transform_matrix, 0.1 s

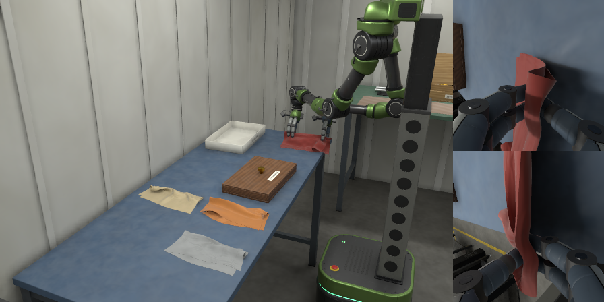R 303 -50 912, 0 68 -74, 1 -74 -68, 0, tips 0 -8 145, 12 4 147, -12 5 147. L 477 -48 910, -1 70 -71, 1 -71 -70, 0, tips 0 11 145, 12 -3 145, -12 -2 147. Base. Camera -110 2044 1690, 39 -84 -38, -91 -42 -1
right matrix: 1.000 0.011 0.001 0.303 0.008 -0.735 0.678 -0.050 0.008 -0.678 -0.735 0.912; gripper: 0.000; thumb: 0.000 -0.008 0.145; index: 0.012 0.004 0.147; middle: -0.012 0.005 0.147
left matrix: 1.000 0.005 -0.014 0.477 0.014 -0.709 0.705 -0.048 -0.007 -0.705 -0.709 0.910; gripper: 0.000; thumb: 0.000 0.011 0.145; index: 0.012 -0.003 0.145; middle: -0.012 -0.002 0.147
base: 0.000 0.000 0.000

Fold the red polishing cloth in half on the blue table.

right matrix: 1.000 0.006 -0.004 0.303 0.007 -0.676 0.737 -0.065 0.001 -0.737 -0.676 0.904; thumb: 0.000 0.014 0.133; index: 0.012 -0.015 0.138; middle: -0.012 -0.011 0.138
left matrix: 1.000 0.002 -0.005 0.478 0.005 -0.652 0.759 -0.063 -0.002 -0.759 -0.652 0.904; thumb: 0.000 -0.011 0.134; index: 0.012 0.012 0.138; middle: -0.012 0.016 0.138
